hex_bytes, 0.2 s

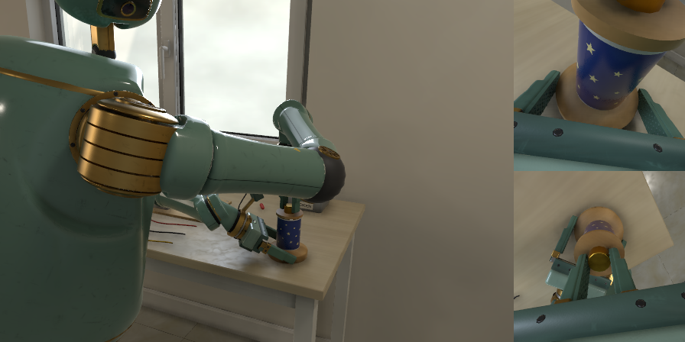R 90 345 929, 2 100 0, 71 -1 -70, 27. L 87 459 929, 87 48 9, 10 1 -99, 98. Base. Camera 477, 1 27 96, 100 -3 0

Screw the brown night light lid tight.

7FB8017FE7EA802D5CFFF800800800800800800332800800800
